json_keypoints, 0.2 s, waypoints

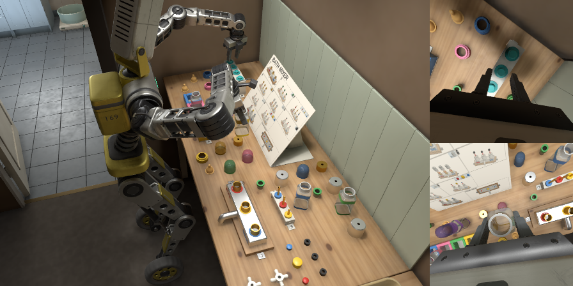R 391 -175 241, 35 -5 -94, -11 -99 1, 49. L 550 399 143, -7 19 -98, 95 31 -1, 40. Base. Camera 24 -1117 1076, 19 70 -69, 96 -29 -3
{"right": {"points": [349.5, -168.8, 353.1, 395.4, -140.9, 240.4, 387.5, -209.5, 241.3]}, "left": {"points": [558.6, 376.3, 260.6, 578.7, 408.4, 142.9, 521.9, 390.1, 143.3]}, "base": [0.0, 0.0, 0.000]}

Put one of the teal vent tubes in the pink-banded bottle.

{"right": {"points": [320.7, -107.5, 342.6, 364.3, -79.6, 229.8, 359.3, -142.6, 230.0]}, "left": {"points": [558.4, 376.1, 251.4, 580.0, 408.0, 133.9, 523.2, 390.0, 133.7]}, "base": [-0.2, -0.1, 0.000]}
